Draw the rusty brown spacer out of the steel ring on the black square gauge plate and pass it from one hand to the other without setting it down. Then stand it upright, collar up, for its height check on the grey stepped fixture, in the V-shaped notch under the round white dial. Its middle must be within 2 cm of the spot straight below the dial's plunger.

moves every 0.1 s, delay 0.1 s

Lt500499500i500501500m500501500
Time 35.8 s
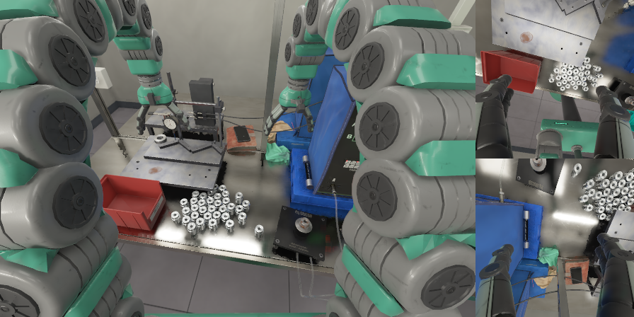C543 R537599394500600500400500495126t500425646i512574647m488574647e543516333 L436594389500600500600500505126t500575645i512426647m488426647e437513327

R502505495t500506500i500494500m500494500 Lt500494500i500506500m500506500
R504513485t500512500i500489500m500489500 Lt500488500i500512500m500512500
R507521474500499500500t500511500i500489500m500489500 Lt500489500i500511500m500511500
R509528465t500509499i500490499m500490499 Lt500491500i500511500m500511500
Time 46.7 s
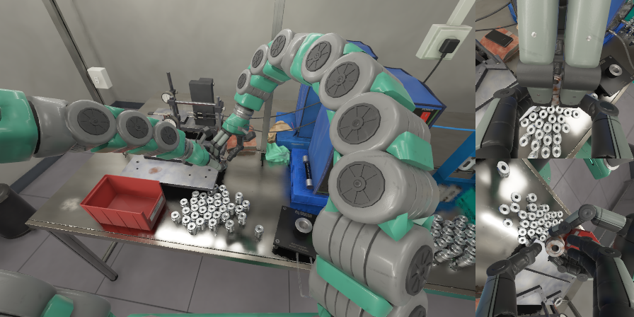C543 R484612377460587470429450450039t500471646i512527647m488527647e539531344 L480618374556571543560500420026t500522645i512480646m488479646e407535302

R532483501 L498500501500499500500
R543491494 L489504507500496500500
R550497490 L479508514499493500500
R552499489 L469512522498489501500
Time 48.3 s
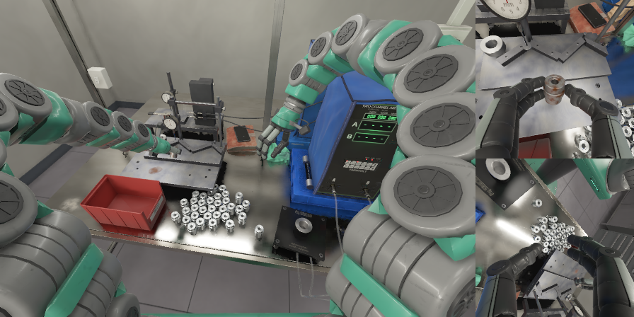C543 R519607372460587470429450450039t500471646i512527647m488527647e564527335 L424641415519578560596498473026t500522645i512480646m488479647e403544330

L486519535499488502500
L495518529499491502500
L500513522500493501500
L501507513
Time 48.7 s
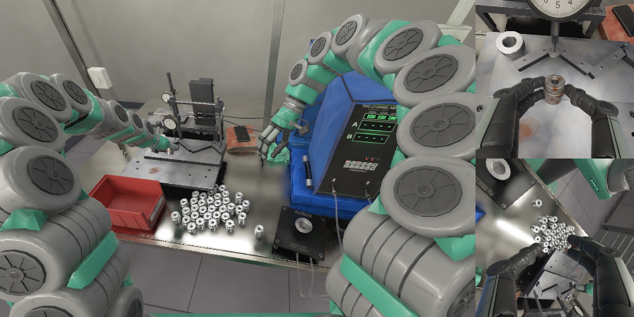C543 R519606372460587470429450450039t500471646i512527647m488527647e564527335 L419648428509579561599499487026t500522645i512480646m488479647e410549343

hold
hold
Lt500478491i500518493m500518493
L501500500
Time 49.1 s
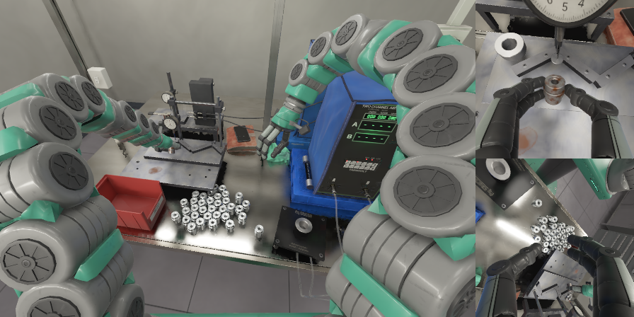C543 R519606372460587470429450450039t500471646i512527647m488527647e564527335 L419650430507579561599499489026t500522645i512480646m488479647e412549344

L501502502498498500500
L503503505497497500500
L503503506496497500500
L504503506496497500500
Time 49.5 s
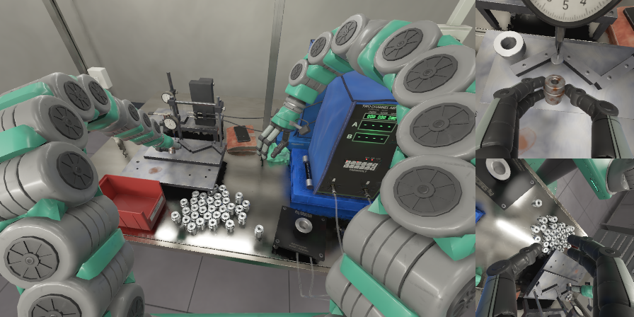C543 R519606372460587470429450450039t500471646i512527647m488527647e564527335 L419650431506580560600499491026t500522645i512480646m488479646e414549346

L503502507
L501501508
L500500507
L500500506501500500500
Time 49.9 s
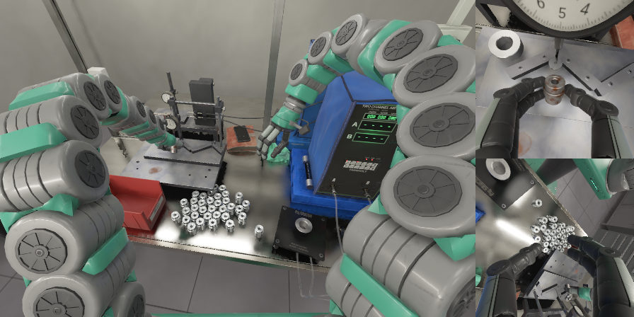C543 R519606372460587470429450450039t500471646i512527647m488527647e564527335 L420652435505582557600498494026t500522645i512480646m488479646e418550350

L501500504505500499500
L500501502510500499500
L500501500514500499500
L499501500516500499500
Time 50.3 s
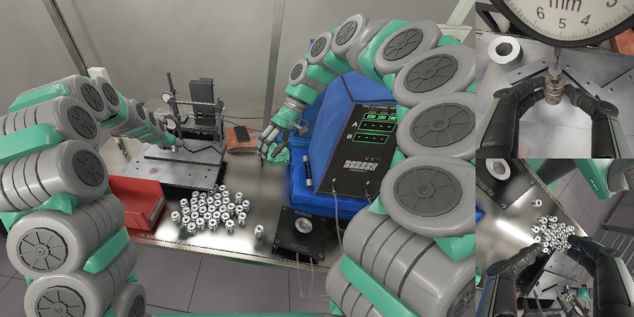C543 R519606372460587470429450450039t500471646i512527647m488527647e564527335 L420652436505576564600498494026t500522645i512480646m488479646e413553348

L500502500517500499500e475521487
L500502502517500499500e475526489
L501503503516501498500e474530491
L500503505517500498500
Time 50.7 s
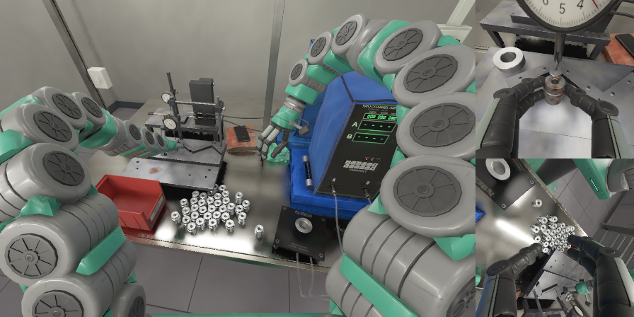C543 R519606372460587470429450450039t500471646i512527647m488527647e564527335 L421652437506559581600499494026t500522645i512480646m488479646e404563343

L500504505516500498500
L501504506514501499500
L500503507511501499500
L500503506508500499500
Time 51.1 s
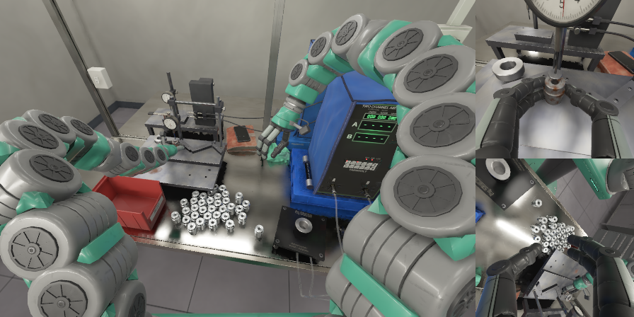C543 R519606372460587470429450450039t500471646i512527647m488527647e564527335 L421653440507540591600498493026t500522645i512480646m488479646e396577342

L499502503505500499500
hold
L500501500
hold
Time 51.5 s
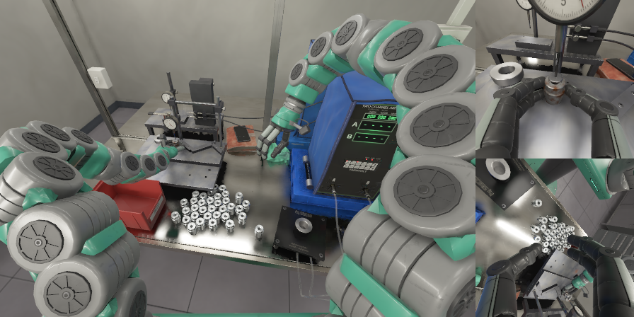C543 R519606372460587470429450450039t500471646i512527647m488527647e564527335 L421653441508534594600497493026t500522645i512480646m488479646e395580342

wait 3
Lt500484495i500513496m500513496
L500502500t500483494i500515495m500514495
Lt500480492i500516494m500516494
Lt500478491i500518493m500518494
Lt500479491i500517493m500517494
Lt500490497i500508498m500508498
Lt500501500i500500501m500499500
Lt500501500i500499500
Lt500501500i500498500m500498500
Lt500501500i500498499m500498500
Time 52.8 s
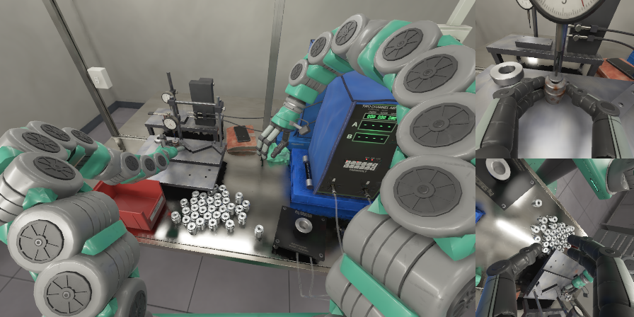C543 R519606372460587470429450450039t500471646i512527647m488527647e564527335 L421654441508534594600497493030t500525645i512477647m488477647e395580342

Lt500503500i500498500m500497500
Lt500506500i500495500m500495500
Lt500505500i500494500
Lt500502500i500496500
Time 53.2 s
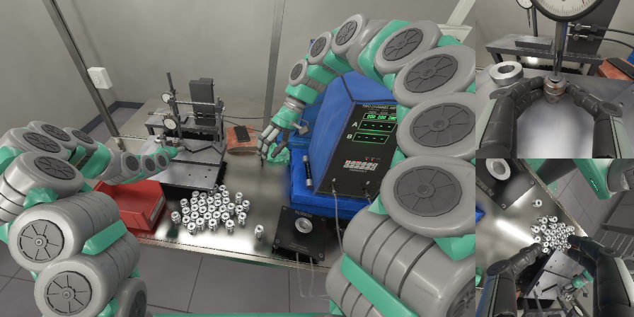C543 R519606372460587470429450450039t500471646i512527647m488527647e564527335 L421654441508535593600497493040t500530645i512473647m488473647e395580343

Li500499500
L500497494498500501500
L499494486495500501500
L498490479492500501500
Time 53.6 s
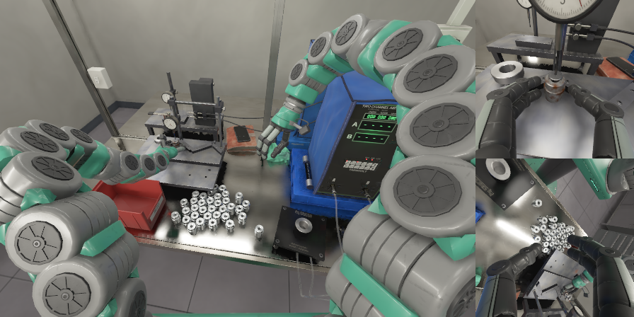C543 R519606372460587470429450450039t500471646i512527647m488527647e564527335 L421653439507538592600498493041t500530645i512471647m488472647e395577341

L498486474491500500500
L498480471490500500500
L497476470489500501500
L497475473490500501500
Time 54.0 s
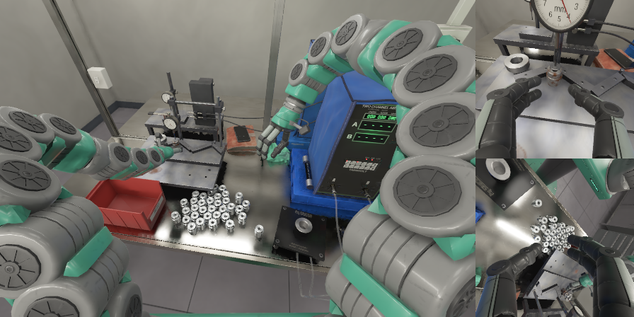C543 R519606372460587470429450450039t500471646i512527647m488527647e564527335 L420646427506550587600498494041t500530645i512472647m488472647e397561332

L498482479492501500500
L499488488495501500500
L500496495497500500500
hold
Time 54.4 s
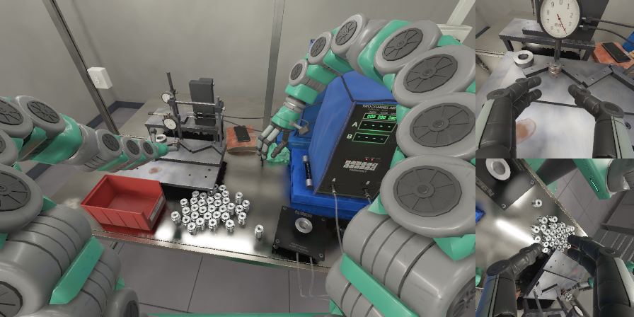C543 R519606372460587470429450450039t500471646i512527647m488527647e564527335 L419641421506556582600498493041t500530645i512472647m488472647e400552327

L500500500
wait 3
L500499500
hold
L500499500
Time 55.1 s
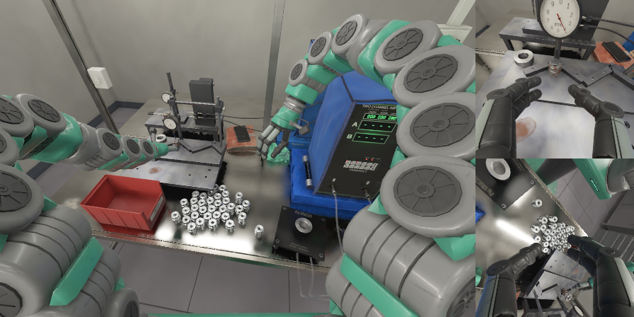C543 R519606372460587470429450450039t500471646i512527647m488527647e564527335 L419640421506556582600498494041t500530645i512472647m488472647e400551327

hold
hold
hold
hold
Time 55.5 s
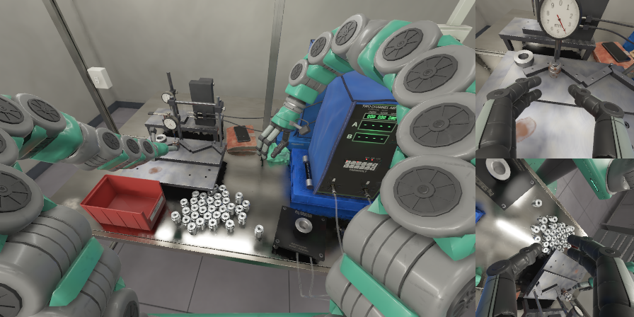C543 R519606372460587470429450450039t500471646i512527647m488527647e564527335 L419640421506556582600498494041t500530645i512472647m488472647e400551327

hold
hold
hold
hold
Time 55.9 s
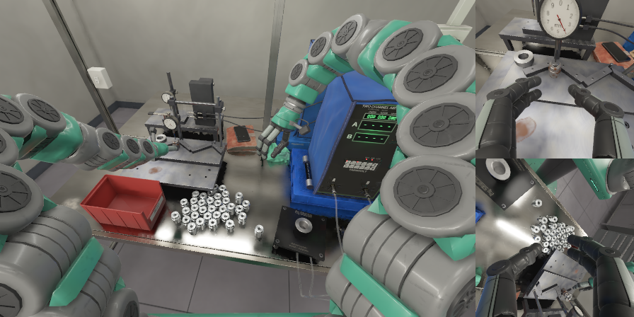C543 R519606372460587470429450450039t500471646i512527647m488527647e564527335 L419640421506556582600498494041t500530645i512472647m488472647e400551327

done
